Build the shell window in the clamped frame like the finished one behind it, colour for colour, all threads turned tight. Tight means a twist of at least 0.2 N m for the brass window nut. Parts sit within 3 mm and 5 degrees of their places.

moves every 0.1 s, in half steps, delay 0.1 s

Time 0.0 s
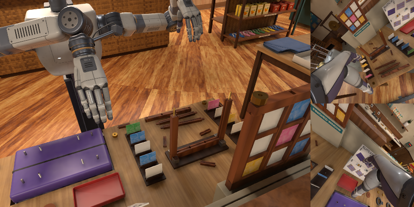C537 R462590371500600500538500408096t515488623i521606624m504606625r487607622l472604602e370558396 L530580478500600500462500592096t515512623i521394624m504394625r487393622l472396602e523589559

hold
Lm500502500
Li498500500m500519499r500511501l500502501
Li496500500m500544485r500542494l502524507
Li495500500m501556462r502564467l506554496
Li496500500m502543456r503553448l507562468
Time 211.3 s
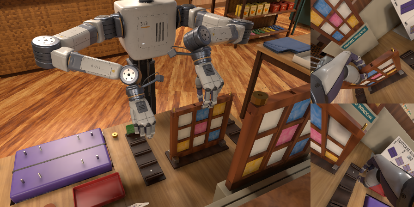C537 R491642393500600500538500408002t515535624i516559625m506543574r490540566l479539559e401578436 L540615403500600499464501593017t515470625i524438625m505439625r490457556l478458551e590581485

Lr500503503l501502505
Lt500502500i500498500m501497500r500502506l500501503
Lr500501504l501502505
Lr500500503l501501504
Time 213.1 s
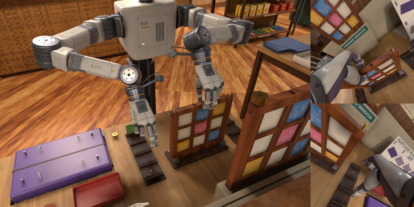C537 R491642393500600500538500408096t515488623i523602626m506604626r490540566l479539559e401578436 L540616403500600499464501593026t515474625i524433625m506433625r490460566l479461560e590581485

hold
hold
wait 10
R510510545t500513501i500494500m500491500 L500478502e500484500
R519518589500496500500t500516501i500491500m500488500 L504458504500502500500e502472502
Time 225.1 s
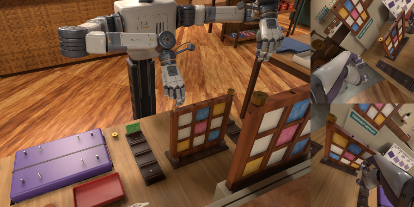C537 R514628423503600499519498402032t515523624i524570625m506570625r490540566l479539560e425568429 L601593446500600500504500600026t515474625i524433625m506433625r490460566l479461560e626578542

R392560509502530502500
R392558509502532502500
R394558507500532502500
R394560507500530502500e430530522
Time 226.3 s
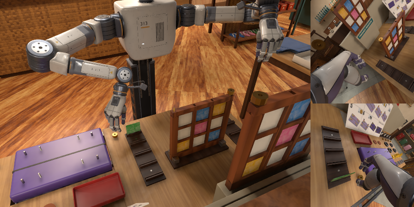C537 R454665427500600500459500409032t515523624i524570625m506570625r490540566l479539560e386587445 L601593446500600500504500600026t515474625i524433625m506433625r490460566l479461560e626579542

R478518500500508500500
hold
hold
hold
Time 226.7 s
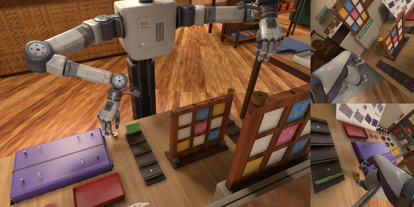C537 R450668427500600500454500411032t515523624i524570625m506570625r490540566l479539560e385588446 L601593446500600500504500600026t515474625i524433625m506433625r490460566l479461560e626578542

R500518502
R500534502
R500538502
R500526500t500505500i500496500m500495500
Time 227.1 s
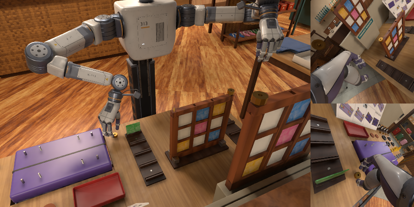C537 R450672427500600500454500411032t515523624i524570625m506570625r490540566l479539560e386590446 L601593446500600500504500600026t515474625i524433625m506433625r490460566l479461560e626578542

R500514500
R500506500i500495500
R500502500t500504500i500495500m500495500
R500502500t500504500m500495500
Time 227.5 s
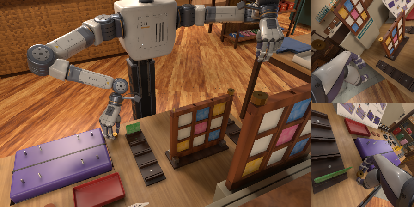C537 R450675427500600500454500411023t515528624i524566625m506565625r490540566l479539560e387591445 L601593446500600500504500600026t515474625i524433625m506433625r490460566l479461560e626578542

Ri500495500
Rt500500499i500499500m500499500
Rt501508498i499496499m500497498r500500498l500500499
Rt502517495i498493498m500493497r500500497l500500497
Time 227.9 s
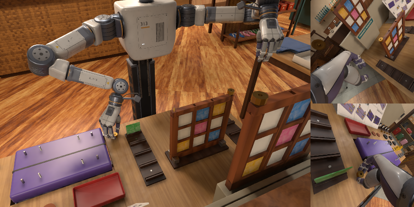C537 R450675427500600500454500411019t515528624i524563626m506563626r490540566l479539560e387591445 L601593446500600500504500600026t515474625i524433625m506433625r490460566l479461560e626578542

Rt502522493i498491497m500491496l501500497
R506482496500498500500t502520493r500500497
R513452487500492500500t502520493i498489496m499490496r500500497l501501498e496472500
R526424474500488500500l500500498
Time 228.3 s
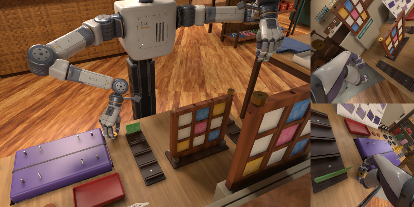C537 R450673427500600500455500411016t515532624i524563625m506562625r490540563l479540557e386589445 L601593446500600500504500600026t515474625i524433625m506433625r490460566l479461560e626578542

R539410463500484500500r500500497l500500498
R550408454500482500500r500500497l500500498
R558408451500480500500
R560414453500478500500t501519493r500501497l500501498e527456482
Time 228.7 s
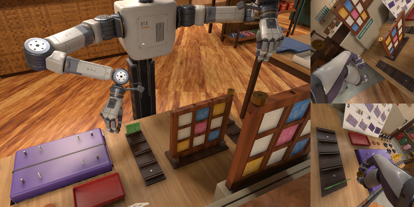C537 R458656419500600500465500406015t515531624i523563625m505561625r491540559l479540554e388582444 L601593446500600500504500600026t515474625i524433625m506433625r490460566l479461560e626578542

R564416454500478500500
R569418456500480500500
R575422460500480500500r499501499l500501498
R577424459500480500500
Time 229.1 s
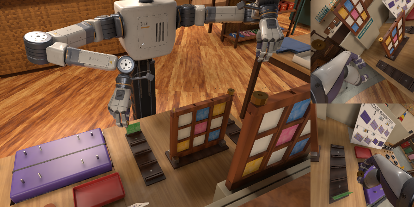C537 R471640411500600500478500402015t515531624i523562625m505561625r491541557l479541552e396574439 L601593446500600500504500600026t515474625i524433625m506433625r490460566l479461560e626578542

R579424461500480500500e552458478
R579422461500480500500r500501499
R579422461498480498500
R577424461498480498500
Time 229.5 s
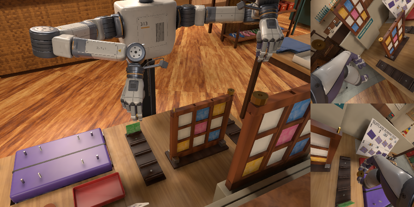C537 R486625403500600500492500400015t515531624i523562625m505561625r490542556l478542551e406566435 L601593446500600500504500600026t515474625i524433625m506433625r490460566l479461560e626579542

R575422460500480500500
R575424462500482500500
R581428463500486500500e569462490
R574442470498490498500e566468493
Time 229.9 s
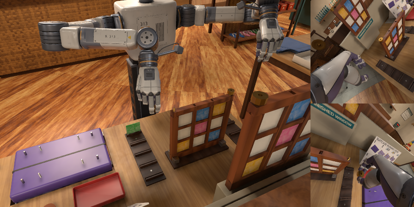C537 R501610395500600500505500400015t515531624i523562625m505561625r490542556l478542551e418560433 L601593446500600500504500600026t515474625i524433625m506433625r490460566l479461560e626579542

R557464481
R539488491
R528502498500500500500
R520508500
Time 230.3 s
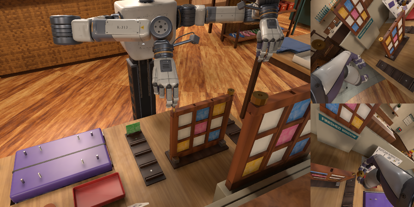C537 R512604392500600500508500400015t515531624i523562625m505561625r490542556l478542551e427558432 L601593446500600500504500600026t515474625i524433625m506433625r490460566l479461560e626578542

hold
hold
hold
hold
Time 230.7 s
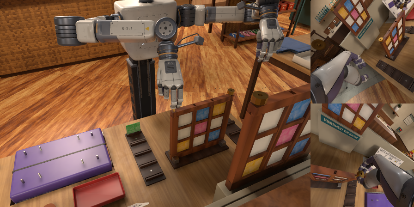C537 R514605392500600500508500400015t515531624i523562625m505561625r490542556l478542551e429558431 L601593446500600500504500600026t515474625i524433625m506433625r490460566l479461560e626578542

R498506500498500498500
R498510502498500496500
R498514502498500496500
R500512500
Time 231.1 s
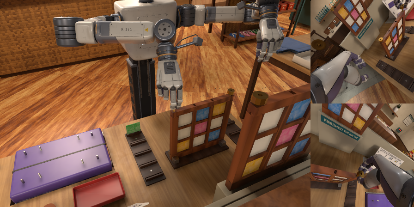C537 R513607392502600499508499400015t515531624i523562625m505561625r490542556l478542551e427559431 L601593446500600500504500600026t515474625i524433625m506433625r490460566l479461560e626578542

R500512500
R500510500
R500510500
R500510500
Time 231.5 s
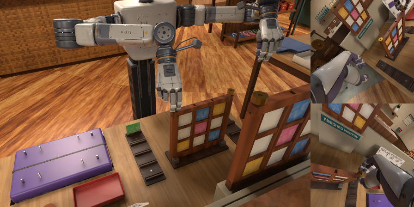C537 R513609392502600498508498400015t515531624i523562625m505561625r490542556l478542551e427560431 L601593446500600500504500600026t515474625i524433625m506433625r490460566l479461560e626578542

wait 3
Rt500510497i499494498m500496498
Rt500501500i500500501m500499500
Rt500498500i500502500m500502500
Rt500496500i500504500m500504500
Rt500493500i500508499m500509500r500499502l500499501
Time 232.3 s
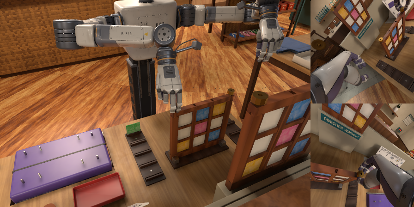C537 R513610392502600498508498400019t515529624i524564626m505563625r490542556l478542551e427561431 L601593446500600500504500600026t515474625i524433625m506433625r490460566l479461560e626578542

Rt500492500i500508499m501510500r500497503l501497503
Rt500495500i500505500m501506500r500499506l500498505
Rr500499504
Rr500500503l500500502
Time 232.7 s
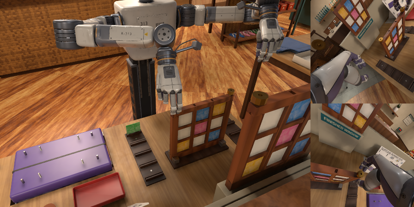C537 R513610392502600498508498400035t514522624i524572625m506572625r490540560l478539554e427561431 L601593446500600500504500600026t515474625i524433625m506433625r490460566l479461560e626578542

Ri500499500r500500502l501500502
Rr500500502
Rr500500502
Rr500500502l500500502
R500498500r500500502 L498500498500498500500t500504500i500495500m500495500
R500480500500498500500r500500502l500500502 L489502491500484500500
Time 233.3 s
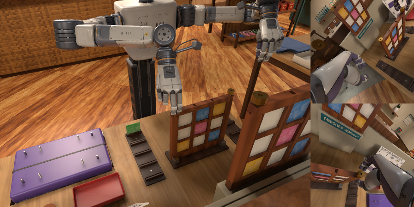C537 R513610392502600499508498400035t514522624i524571625m506572625r490540565l479539558e427561431 L601593446500600500504500600027t515474625i524433625m506432625r490460566l479461560e626578542

R500464500500494500500 L480504482500470500500m500496500
R500468500500482500500 L472506474500460500500
R498484500500468500500 L472506472500458500500
R498496498500460500500e468504505 L472508472500458500500
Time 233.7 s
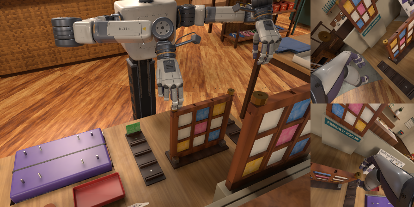C537 R514604393502600499519498402035t514522624i524571625m506572625r490540566l479539559e425560431 L597594442500600500481500598034t515478625i524429625m506429625r490460566l479461560e625577536

R498498498500458500500 L472508472500458500500
R500496500500458500500 L472508472500458500500e482480447
R500498500500458500500 L474506472500458500500e479482446
R500496500500460500500 L476508472500458498500e477482446
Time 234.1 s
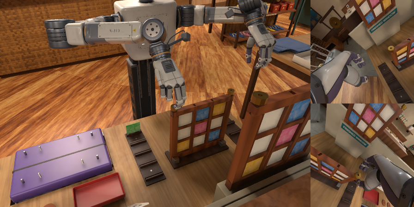C537 R513604393502600499546499411035t514522624i524571625m506572625r490540566l479539559e419561432 L591595437500600500454500589034t515478625i524429625m506428625r490460566l479461560e622575526

R500496498500458500500 L474510472500458500500e473490440
R500498498500458500500 L474510472500458500500
R500498498500458500500 L474508474502458500500
R500498500500460500500 L474508474502458500500
